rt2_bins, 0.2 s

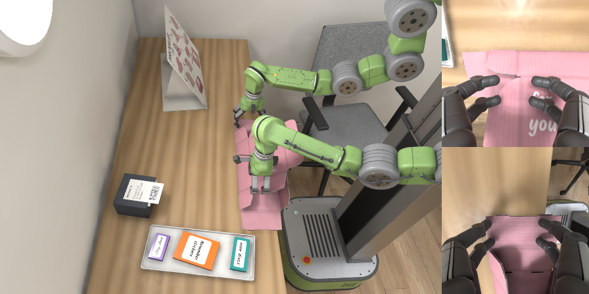R 454 -274 18, 0 0 -100, -100 2 0, 77, tips 18 -47 147, 18 46 147, -18 45 147, -18 -45 147. L 470 59 78, 0 5 -100, -5 -100 -5, 45, tips 18 31 130, 18 -31 131, -18 -31 131, -18 30 130. Base. Camera 667 608 976, -7 -61 -79, -100 5 5

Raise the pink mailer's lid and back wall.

0 128 128 128 128 128 128 108 128 128 128 128 128 128 128 129 127 128 128 128 136 115 116 125 129 128 163 128 128 128 128 128 128 128 128 128 128 128 128 128 128 128
